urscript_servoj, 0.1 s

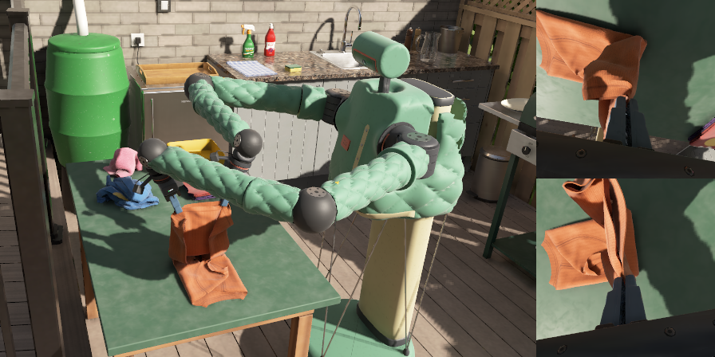R joints 97 24 -93 118 -105 90 94, 668 69 1010, 34 -3 -94, 0 -100 3, 2. L joints 91 28 -86 83 -72 103 -122, 819 68 1010, -35 -3 -94, 0 -100 3, 3. Torso joints 625. Base. Camera 1232 1521 1856, -40 -81 -44, -91 41 7
servoj([1.6905, 0.4138, -1.6192, 2.0511, -1.8317, 1.5738, 1.6323]) # right
rq_move(249) # right
servoj([1.5801, 0.4882, -1.5084, 1.4572, -1.2614, 1.8010, -2.1315]) # left
rq_move(249) # left
set_torso([0.625])
set_base([0.000, 0.000, 0.0000])

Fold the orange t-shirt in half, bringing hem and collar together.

servoj([1.6942, 0.4854, -1.6212, 2.0913, -1.8257, 1.5464, 1.6127]) # right
rq_move(255) # right
servoj([1.5963, 0.4360, -1.5306, 1.4359, -1.2550, 1.7953, -2.1002]) # left
rq_move(252) # left
set_torso([0.622])
